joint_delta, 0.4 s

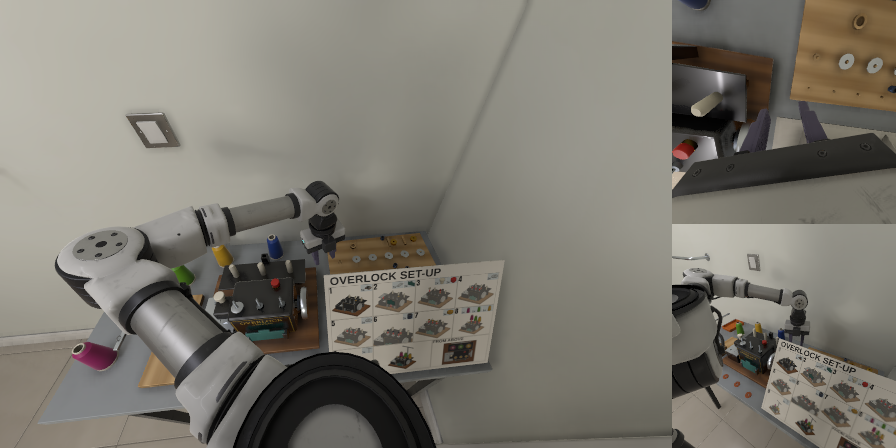R joints -62 97 99 119 88 79 97, 660 28 145, -1 0 -100, 45 -89 -1, 41. Torso joints 662. Base. Camera 250 -1 715, 69 -1 -72, -1 -100 0

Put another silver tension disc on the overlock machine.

R651447548383547473457500
